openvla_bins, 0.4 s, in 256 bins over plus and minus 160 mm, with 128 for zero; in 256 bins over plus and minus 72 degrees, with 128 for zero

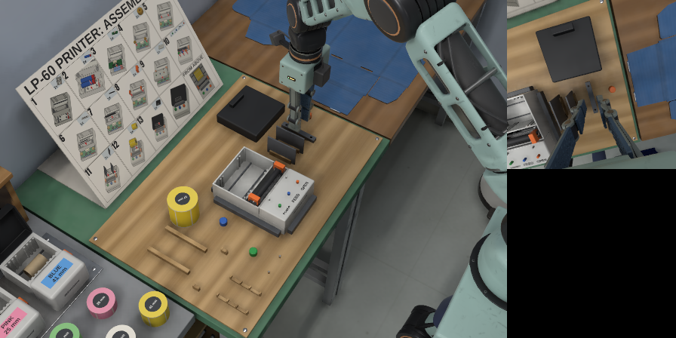R 100 -112 1394, 0 61 79, 56 -65 51, 26. Base. Camera 1093, 0 -61 -79

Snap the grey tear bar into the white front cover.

128 130 134 128 128 128 49 128 128 128
